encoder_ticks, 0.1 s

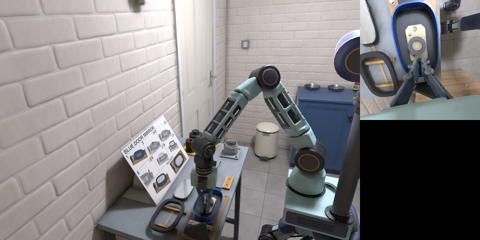R joints 7 30 50 114 151 -50 139, 389 240 870, 0 0 -100, -98 -18 0, 8. Torso joints 277. Base. Camera 107 967 1601, 42 -82 -40, -90 -43 -6
2125,2386,2615,3345,3762,1480,3629,8,277,0,0,2048

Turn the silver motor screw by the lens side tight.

2069,2362,2539,3338,3811,1496,3868,5,277,0,0,2048
